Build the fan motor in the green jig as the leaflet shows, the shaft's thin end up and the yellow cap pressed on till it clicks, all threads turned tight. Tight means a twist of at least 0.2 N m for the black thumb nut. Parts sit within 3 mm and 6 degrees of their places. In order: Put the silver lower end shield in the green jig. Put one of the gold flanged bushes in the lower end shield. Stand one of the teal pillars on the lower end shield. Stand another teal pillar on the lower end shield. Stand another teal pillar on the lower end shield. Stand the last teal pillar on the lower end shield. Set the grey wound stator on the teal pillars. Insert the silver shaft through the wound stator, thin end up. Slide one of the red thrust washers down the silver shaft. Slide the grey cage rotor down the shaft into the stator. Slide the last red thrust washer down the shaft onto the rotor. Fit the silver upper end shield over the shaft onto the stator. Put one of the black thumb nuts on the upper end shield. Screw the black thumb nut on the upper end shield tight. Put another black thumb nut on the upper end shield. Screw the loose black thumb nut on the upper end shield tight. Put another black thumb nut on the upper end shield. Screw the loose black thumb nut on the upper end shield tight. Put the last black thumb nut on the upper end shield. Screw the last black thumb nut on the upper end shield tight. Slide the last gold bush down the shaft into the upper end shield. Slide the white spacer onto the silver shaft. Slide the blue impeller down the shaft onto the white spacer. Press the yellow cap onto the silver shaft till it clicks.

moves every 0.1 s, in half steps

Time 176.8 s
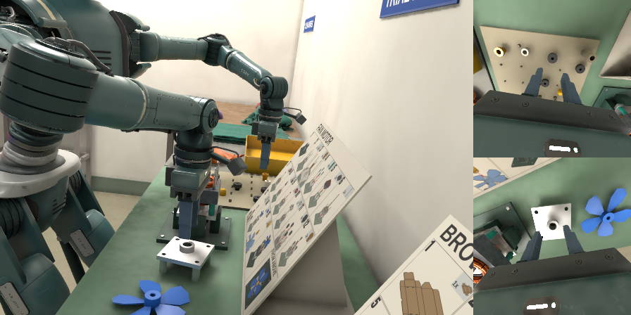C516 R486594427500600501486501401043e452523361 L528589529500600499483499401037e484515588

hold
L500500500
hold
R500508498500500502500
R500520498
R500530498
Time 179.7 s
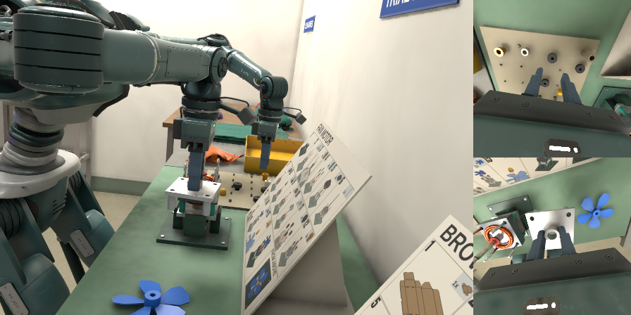C516 R488570432499600501497501400027e455512364 L528589529500600499483499401037e484515588

R508394536500488500500
R508398538500488500500
R508408536500490500500e523450532
R509422534500492500500e519454532
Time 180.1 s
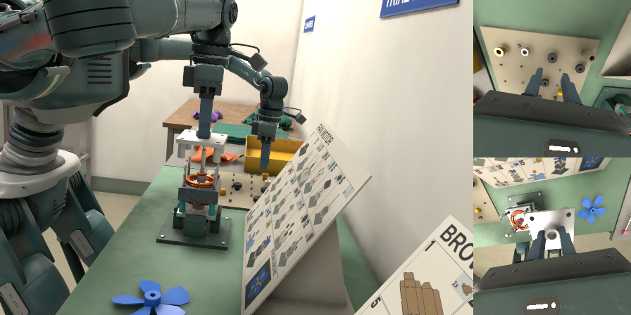C516 R489549439499600501505501400027e460502370 L528589529500600499483499401037e484515588

R506446525500494500500
R503468517
R503486509
hold
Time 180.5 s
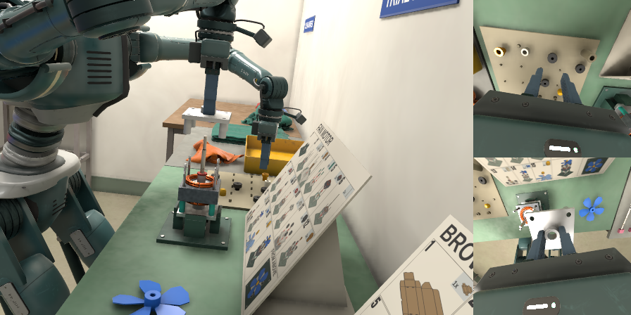C516 R490541443498600501508501400027e463498374 L528589529500600499483499401037e484515588

hold
hold
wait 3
R499502518
R497506540
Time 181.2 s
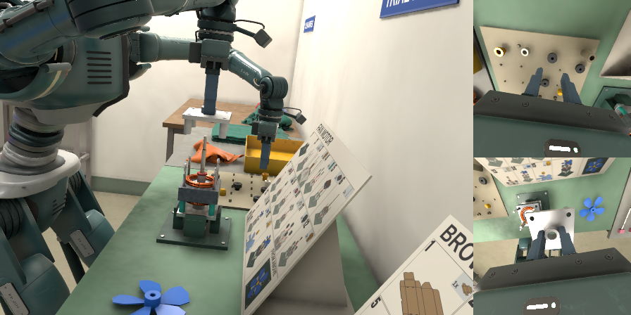C516 R490541445498600501508501400027e464498375 L528589529500600499483499401037e484515588

R495508566500498498500
R492508582
R493510580
R495516566502500500500e530496552
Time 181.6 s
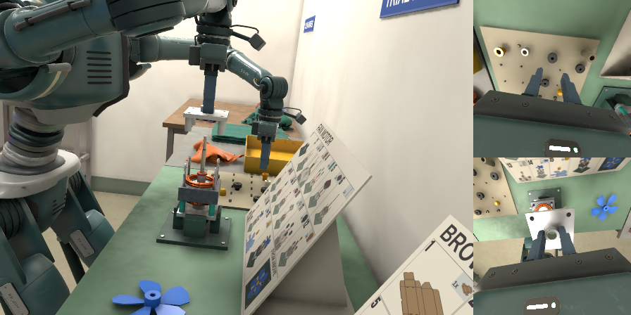C516 R489543460499600501509501400027e472496387 L528589529500600499483499401037e484515588

R497526540e517502529
R499532520
R501536506
R500538502
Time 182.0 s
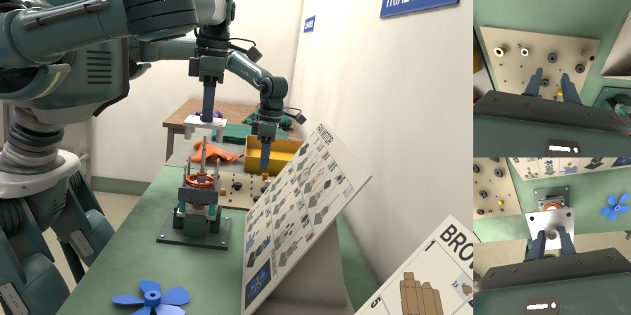C516 R489550466499600501509501400027e475498391 L528589529500600499483499401037e484515588

R500540500
R500540500
R500538498
R498534498
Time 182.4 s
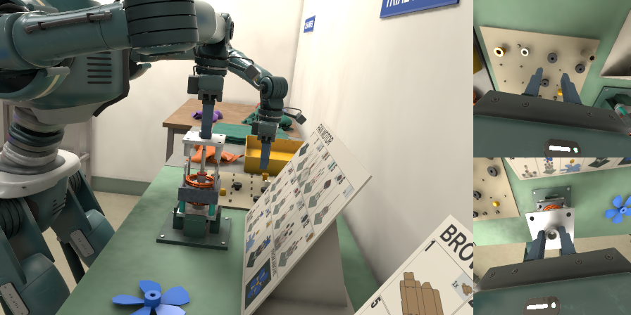C516 R489558466499600501509501400027e476503391 L528589529500600499483499401037e484515588

R498528500
R498520500
R500510500
hold
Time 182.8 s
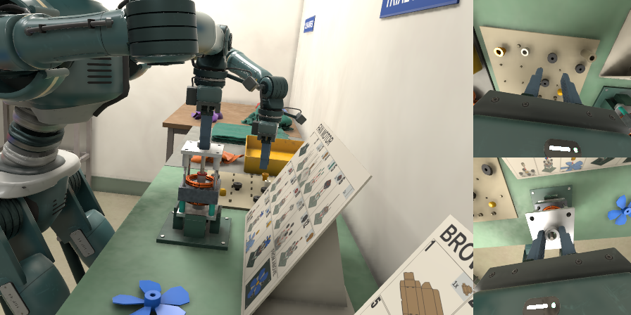C516 R488563466499600501509502400027e476505391 L528589529500600499483499401037e484515588

hold
hold
R500510500
R500520500
R498528502
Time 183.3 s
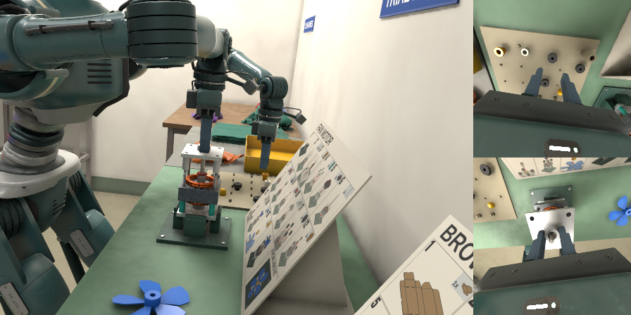C516 R488565466499600501509502400027e476506391 L528589529500600499483499401037e484515588

R500528502
R500528500
R500528498
R500526500
